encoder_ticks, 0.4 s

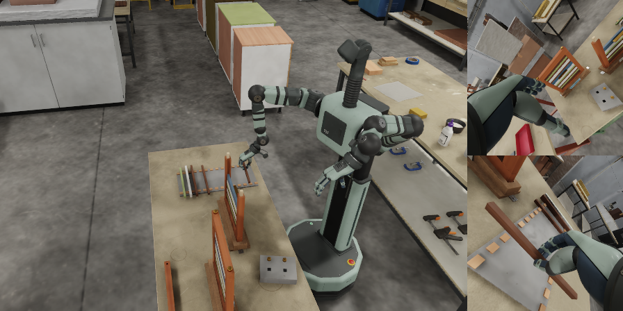R joints 105 28 -13 119 -17 52 -17, 379 -361 78, 1 1 -100, 93 -36 0, 7, tips 13 30 104, 20 50 105, 6 50 105, -8 35 48. L joints 158 39 29 66 56 -48 -78, 539 381 576, 0 0 -100, -95 33 1, 81, tips 13 10 103, 18 -89 104, 3 -89 105, -11 -90 102. Torso joints 809. Base. Camera 1321 995 1422, -43 -67 -61, -85 53 2
3247,2362,1896,3401,1854,2634,1860,7,13,30,104,20,50,105,6,50,105,-8,35,48,3843,2489,2374,2804,2684,1501,1166,81,13,10,103,18,-89,104,3,-89,105,-11,-90,102,809,0,0,2048

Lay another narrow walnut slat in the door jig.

3370,2263,2090,3429,2281,2446,2247,0,14,41,100,19,45,103,5,44,103,-8,35,47,3844,2489,2375,2805,2684,1502,1166,81,13,10,103,18,-89,104,3,-89,105,-11,-90,102,809,0,0,2048
